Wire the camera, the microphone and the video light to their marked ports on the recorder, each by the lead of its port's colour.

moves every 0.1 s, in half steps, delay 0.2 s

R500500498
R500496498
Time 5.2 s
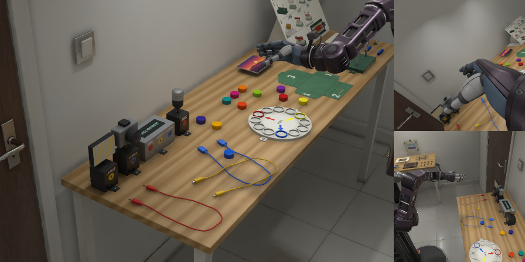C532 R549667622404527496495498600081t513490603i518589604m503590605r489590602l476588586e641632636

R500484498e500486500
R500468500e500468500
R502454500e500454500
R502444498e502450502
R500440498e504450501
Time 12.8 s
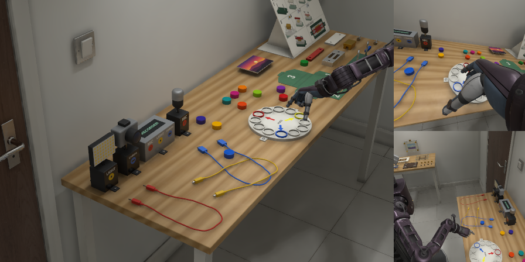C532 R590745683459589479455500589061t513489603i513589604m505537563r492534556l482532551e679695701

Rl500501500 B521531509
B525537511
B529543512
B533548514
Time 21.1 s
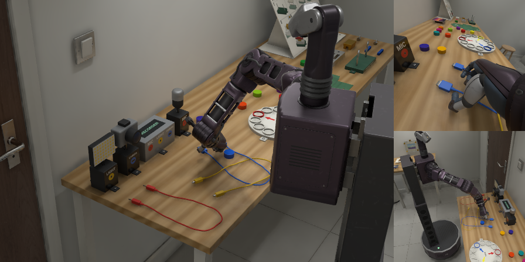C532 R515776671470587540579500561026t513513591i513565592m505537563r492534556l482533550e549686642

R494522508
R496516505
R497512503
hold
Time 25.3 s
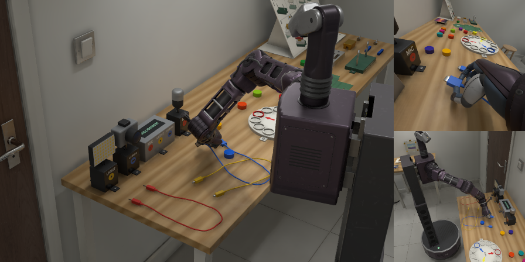C532 R512773674469587539579500561005t516525591i515554592m505532559r492535548l483532545e550686642

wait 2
R499486497497496501500
R494470498497492503500
R490448498495486507500
R484436496492480508500
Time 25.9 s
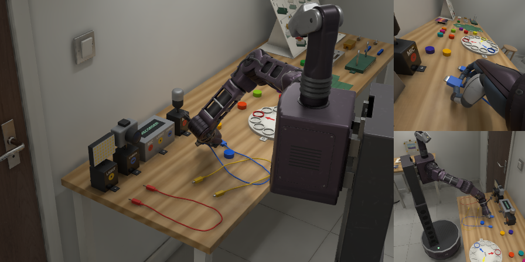C532 R512772674468587538578501562004t516525591i515554592m505529563r492535548l483532545e551686643

R476450496496474505500
R468478497500470500500
R463520500504470495500
R463550500508472492500
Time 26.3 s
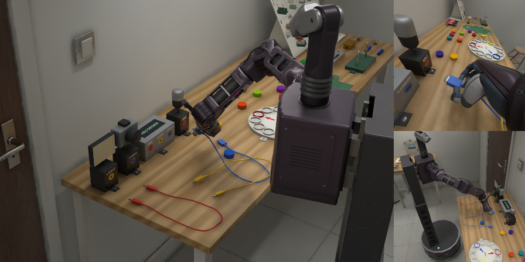C532 R509763674461587531570506571004t516525591i515554592m505529563r492535548l483532545e558680646

R472556499508478492500
R481540498506486496500
R492518499503494499500
hold
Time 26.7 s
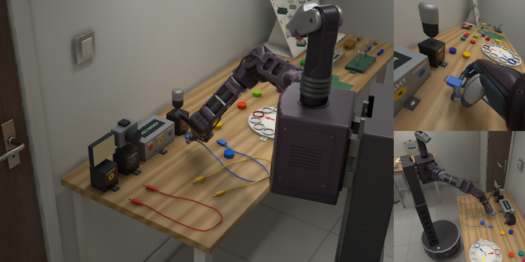C532 R502771674460588527555500583004t516525591i515554592m505529563r492535548l483532545e552684644

R501500498
hold
hold
R497498503
R491498507
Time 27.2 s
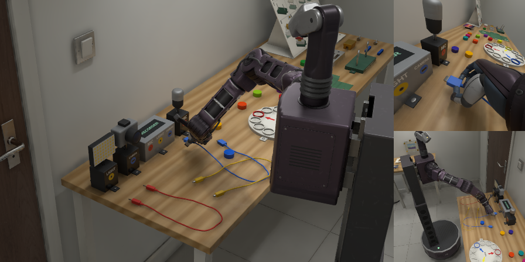C532 R501772674459587527554500584004t516525591i515554592m505529563r492535548l483532545e551685643

R480498511
R471498516500498500500
R465500520
R465500522
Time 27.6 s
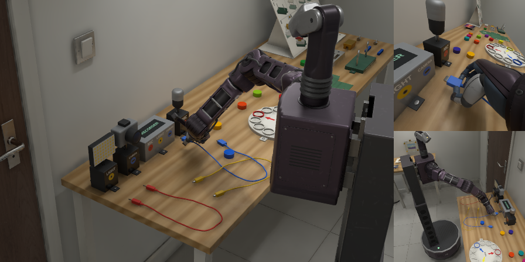C532 R498772676459587527554500584004t516525591i515554592m505529563r492535548l483532545e549686642

R468498519499498502500
R476496516
R485498509
R492498503
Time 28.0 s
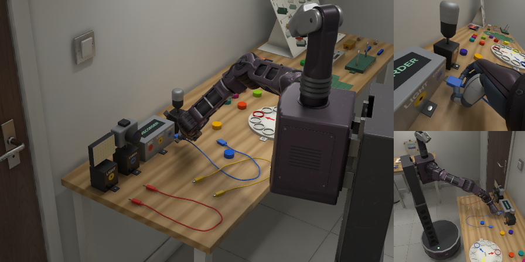C532 R492773680459587525553500585004t516525591i515554592m505529563r492535548l483532545e545688640

R497498501
hold
hold
hold
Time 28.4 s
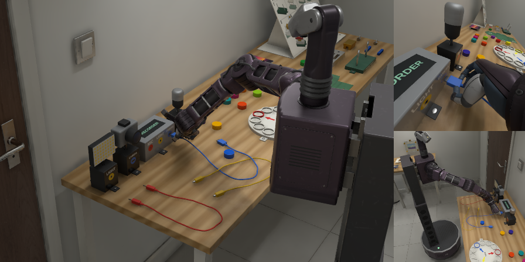C532 R490772681458587525553500585004t516525591i515554592m505529563r492535548l483532545e543688639

hold
hold
hold
R503498497
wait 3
R497498497500502500500
R494498498501504498500
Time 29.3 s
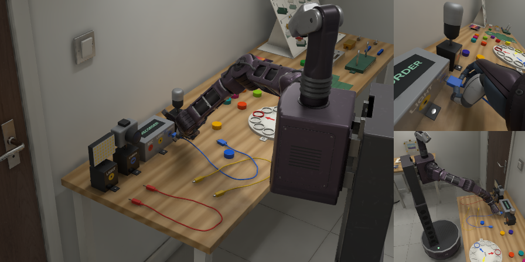C532 R490772681458587525553500585004t516525591i515554592m505529563r492535548l483532545e543688639

R494498499
R493498501
R493498501500502500500
R493498501499506502500
